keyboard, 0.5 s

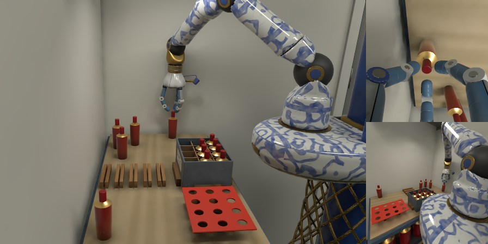R -25 342 1249, -1 100 0, -38 0 -92, 25, tips 0 -20 146, 18 11 147, -18 10 147. Base. Camera 485, 1 31 95, 100 -4 0

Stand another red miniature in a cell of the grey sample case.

> f17 x25 thumb 0 4 0 index -7 -4 0 middle 8 -4 0
